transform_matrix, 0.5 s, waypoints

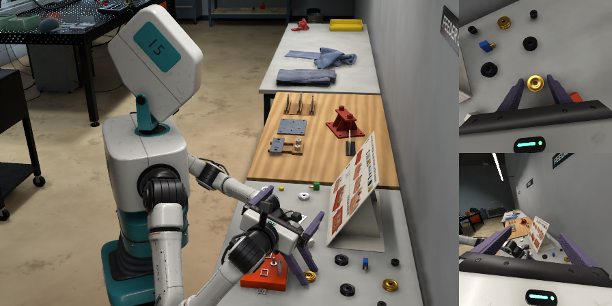R 345 -372 400, 72 69 -7, 65 -71 -28, 128. L 481 -198 17, 37 -43 -83, -76 -65 0, 63. Base. Camera -121 -1372 1059, 26 87 -43, 95 -31 -3
right matrix: 0.240 0.650 0.722 0.345 -0.154 -0.709 0.689 -0.372 0.959 -0.276 -0.070 0.400; gripper: 0.128
left matrix: 0.539 -0.759 0.366 0.481 -0.627 -0.652 -0.426 -0.198 0.562 0.000 -0.827 0.017; gripper: 0.063
base: 0.000 0.000 0.000

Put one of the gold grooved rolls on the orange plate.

right matrix: 0.239 0.648 0.723 0.345 -0.154 -0.710 0.687 -0.372 0.959 -0.276 -0.070 0.399
left matrix: 0.539 -0.759 0.367 0.481 -0.627 -0.652 -0.427 -0.198 0.563 0.000 -0.827 0.016; gripper: 0.034
